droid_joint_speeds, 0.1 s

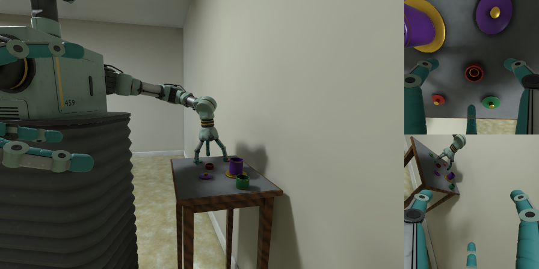R joints 57 114 -85 133 8 40 108, 324 -315 294, 60 78 -16, 75 -49 43, 142, tips 0 -82 147, 71 41 147, -71 41 147. L joints 78 58 -93 107 -132 92 -114, 474 322 51, 8 2 -100, -75 -66 -8, 127, tips 0 71 147, 62 -36 147, -62 -36 147. Torso joints 368. Camera 522 -544 314, -10 98 -17, 99 10 1

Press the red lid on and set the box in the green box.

[0.00, -0.01, 0.01, 0.00, 0.00, 0.00, 0.01, 0.00, 0.000, 0.000, 0.000, 0.000, 0.000, 0.000, 0.000, 0.000, 0.000, -0.01, 0.17, -0.03, 0.33, -0.56, -0.11, 0.33, 0.21, 0.000, -0.020, 0.000, -0.043, 0.024, 0.000, 0.039, 0.018, 0.001, 0.000]
